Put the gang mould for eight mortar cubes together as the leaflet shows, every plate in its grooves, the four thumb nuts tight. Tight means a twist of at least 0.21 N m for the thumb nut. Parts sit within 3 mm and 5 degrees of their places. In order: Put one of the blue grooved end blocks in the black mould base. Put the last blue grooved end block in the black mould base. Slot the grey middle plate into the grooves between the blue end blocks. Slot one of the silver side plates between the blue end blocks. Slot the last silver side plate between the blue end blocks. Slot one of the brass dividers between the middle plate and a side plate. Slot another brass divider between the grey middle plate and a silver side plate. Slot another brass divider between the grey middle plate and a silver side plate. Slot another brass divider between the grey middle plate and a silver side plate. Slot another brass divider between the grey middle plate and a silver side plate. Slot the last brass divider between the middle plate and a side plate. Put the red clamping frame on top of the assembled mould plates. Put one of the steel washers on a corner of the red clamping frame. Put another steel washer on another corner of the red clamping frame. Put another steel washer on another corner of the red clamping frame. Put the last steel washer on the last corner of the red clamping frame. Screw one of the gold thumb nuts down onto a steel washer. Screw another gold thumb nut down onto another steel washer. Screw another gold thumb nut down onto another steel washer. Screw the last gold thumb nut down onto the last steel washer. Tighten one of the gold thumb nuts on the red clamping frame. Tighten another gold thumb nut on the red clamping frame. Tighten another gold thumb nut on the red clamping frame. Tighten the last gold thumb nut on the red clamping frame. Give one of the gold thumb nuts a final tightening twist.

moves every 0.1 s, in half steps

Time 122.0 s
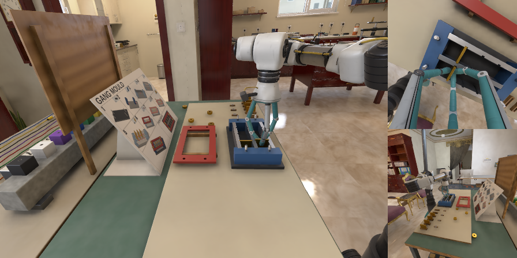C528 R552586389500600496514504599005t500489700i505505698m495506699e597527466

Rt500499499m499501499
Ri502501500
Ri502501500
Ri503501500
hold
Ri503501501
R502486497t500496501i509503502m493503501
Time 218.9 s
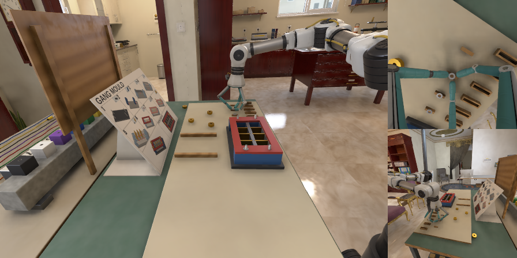C528 R546601483495600500599505491020t500484668i515509668m486508668e638512468

hold
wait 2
Rt500505500i495497500m505497500
hold
Rt500505500i495497500
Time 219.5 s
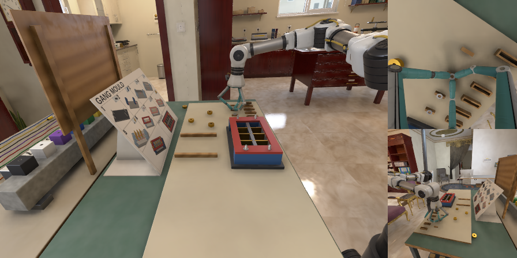C528 R546601483495600500599505491011t500488667i510506668m490506668e637512468

R504498497t500505500i495497499m505497499
Rt500505500i500500499m501500499
Rt500501500i498499499m502499499
Rt500503497i494496496m505496496
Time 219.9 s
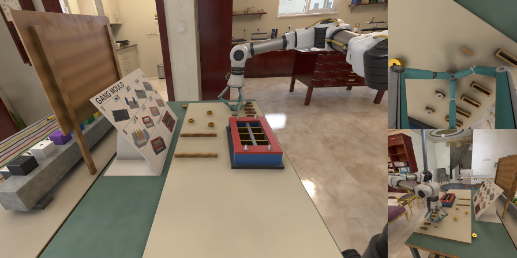C528 R546601483495600500599505491009t500491668i510506668m490506668e638512468

Rt500506495i490494494m509493494
Rt500508495i488493493m512493493
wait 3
R501482498
R502466497
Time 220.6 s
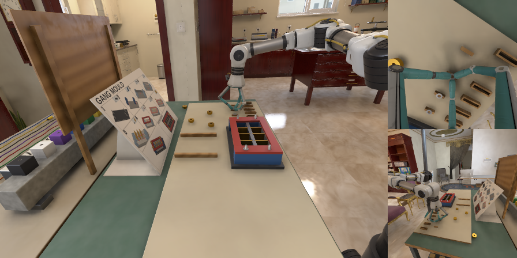C528 R547601483495600500599505491009t500490667i510506668m490505668e638512468

R502438492
R505416480
R505404455e505496498
R507406426
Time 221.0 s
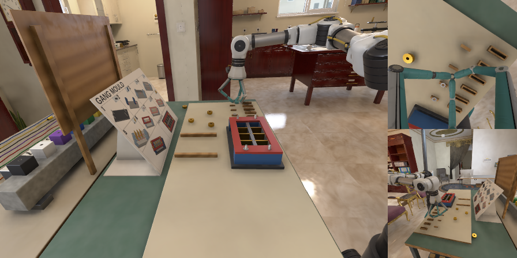C528 R547591481495600500599505491009t500490667i510506668m490505668e639510467

R509424397
R510444380
R512468367e496500500
R513482363e489508503
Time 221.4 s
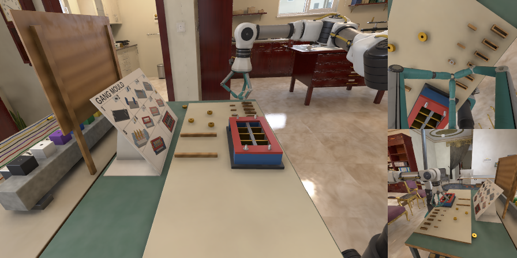C528 R547579464495600501599505491009t500490667i510506668m490505668e641509467

R512492360
R512496360
R512498360
R512498360
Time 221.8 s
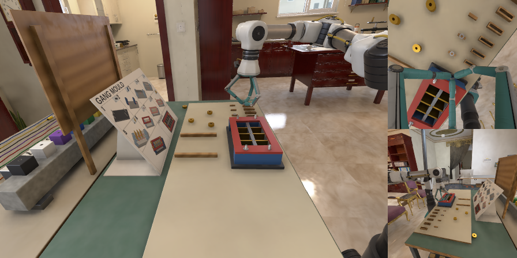C528 R549578438495600501599505490009t500490667i510506668m490505668e636511468

R512498360
R512498360
R514498361
R512498360
